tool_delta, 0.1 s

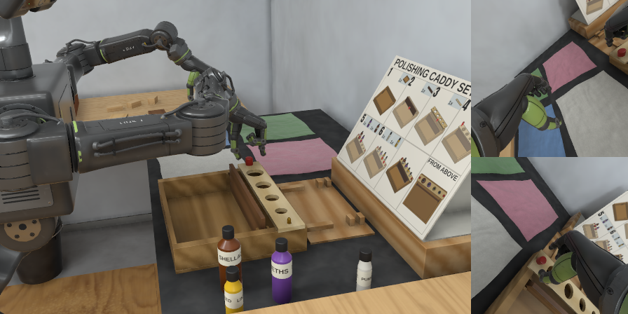R 15 486 1186, 0 100 -8, 90 3 44, 34, tips 17 16 124, 15 87 128, 6 43 75, -10 40 66, -22 39 60. L -106 401 1405, 0 100 0, -98 -1 -21, 65, tips 15 -7 124, 21 -87 125, 4 -87 125, -13 -87 122, -28 -90 109. Base. Camera 591, -2 39 92, 100 5 0

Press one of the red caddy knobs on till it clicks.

R500500500500500500534t499475500i500518495m500500500r500500501l500500501 L500500500500500500499t500500500i500500500m500500500r500500500l500500500 B500500500
